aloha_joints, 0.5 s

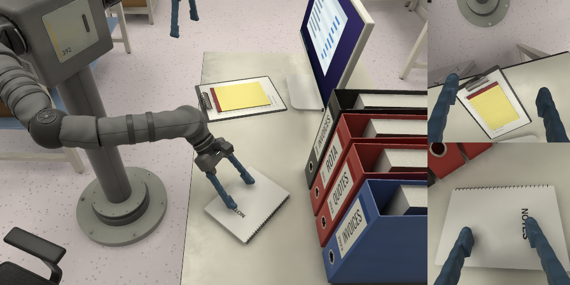R joints 79 20 -86 66 -155 70 41, 811 -133 33, 68 -4 -73, -6 -100 0, 84. L joints 120 58 -91 123 -108 127 -154, 380 250 257, 0 0 -100, -6 100 0, 124. Camera 1002 -607 785, -34 59 -73, 86 51 0
[2.097, 1.021, -1.590, 2.146, -1.886, 2.217, -2.693, 1.00, 1.374, 0.351, -1.509, 1.144, -2.708, 1.224, 0.718, 0.68]

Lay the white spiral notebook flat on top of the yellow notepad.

[2.097, 1.020, -1.591, 2.145, -1.887, 2.217, -2.693, 1.00, 1.569, 0.221, -1.873, 1.337, -2.729, 1.574, 1.273, 0.68]
